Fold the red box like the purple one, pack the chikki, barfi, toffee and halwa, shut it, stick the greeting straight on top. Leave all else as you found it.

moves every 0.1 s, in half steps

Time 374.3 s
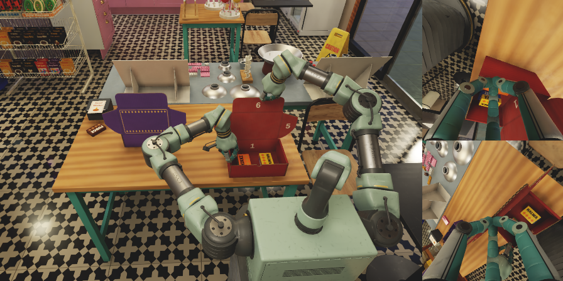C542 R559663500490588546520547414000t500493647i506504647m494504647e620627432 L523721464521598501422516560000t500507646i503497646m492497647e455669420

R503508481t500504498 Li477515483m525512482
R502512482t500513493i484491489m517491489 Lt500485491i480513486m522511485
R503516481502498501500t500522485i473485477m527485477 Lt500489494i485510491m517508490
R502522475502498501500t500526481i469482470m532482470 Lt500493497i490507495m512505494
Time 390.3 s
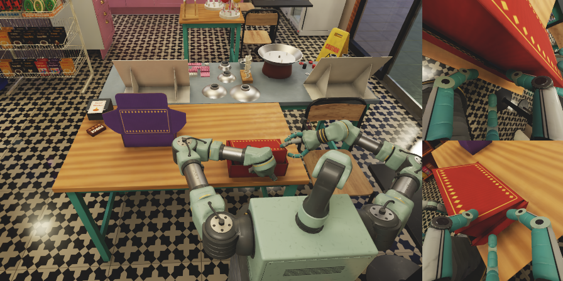C542 R587715478427563526567558546059t500462647i532519647m468518647e682684416 L561725453524582552534443574058t500536647i532481647m468481647e478678432

Lt500498500i498502500m502501500
L498488489t500489500i490506500m509506500
Rt500502500 L497474476t500488500i489507500m510506500
R498504496 L484440477501506498500t500488500i489507500m510506500
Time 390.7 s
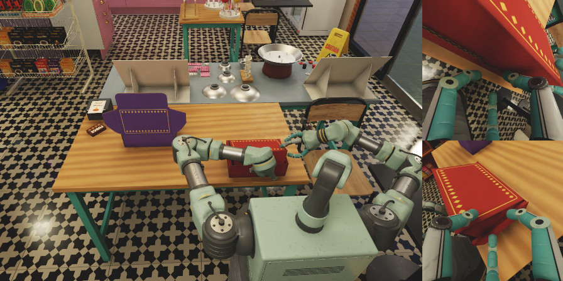C542 R587715478427563526567558546059t500462647i532519647m468518647e682684416 L560724451524582552534443574041t500527647i525485647m474485647e478677432

R500510493 L463404490501514498500t500495500i495503500m510506500
R500522490 L431390506505516496500t500495500i495503500m505503500
R499528487501502498500 L405400515508514496500i496502500m505503500
R499534487 L382432524512508493500t500494498i491505497m506504497
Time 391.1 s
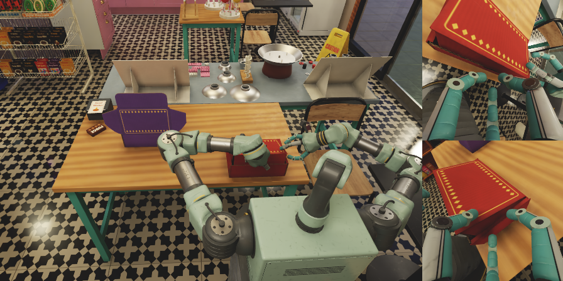C542 R587718477427563526567558546059t500462647i532519647m468518647e683685415 L550707451529580552539440570024t500520647i518490647m483490647e464668426

R501536488t500503500 L369460532513502492500t500498500i498501500m502501500
R500538490 L363482535514498493500
R500534493 L360488536516498491500t500501501i502499501
R499530494 L361490531516496491500
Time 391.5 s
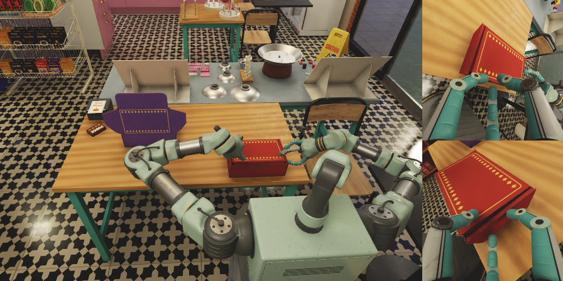C542 R587724476427563527567558546058t500463647i532519647m468518647e683688413 L530701457533575558537433565019t500517646i515491647m485491647e440672407

R499526494t500502499 L358490527514496490500
R498524496i498503500 L359494508512494489500
Ri497503500 L359498487512490486500e425510347
R497490501i498502500 L362504462511488483500e434498330
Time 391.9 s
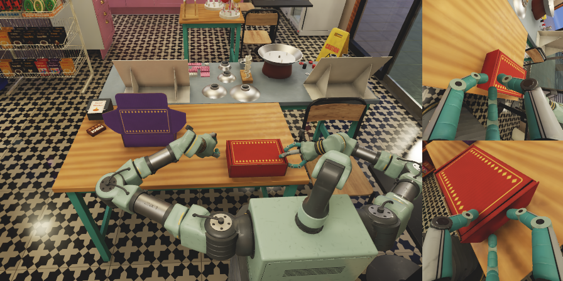C542 R588728475427563527567558546059t500463646i532518647m468518647e683690413 L501700460536566566529425559020t500518647i515491647m485491647e424677382

R499468497497500498500 L367504444511488481500
R509434494484504492500i500500501 L371506434509486480500
R523406491465510484500t500499500i500499500 L372506432508486481500
R538400487448516477500 L372506432508486481500
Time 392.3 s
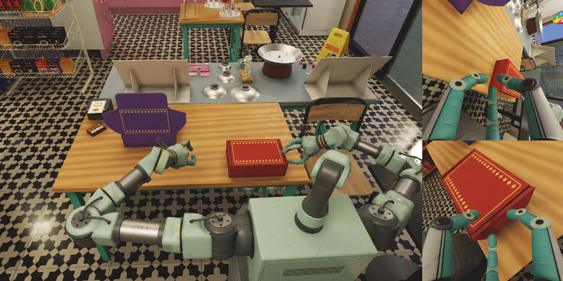C542 R589719474431569522571559539057t500465646i532519647m468518647e683684415 L477701450538558572515419557020t500518647i515491647m485491647e417673348

R546410483437518472500 L371506434506488480500
R541432482441516472500 L372506435507486478500e520468374
R532448485452512477500 L376504437508486481500e522496392
R521470490468508486500 L393504444508488484500
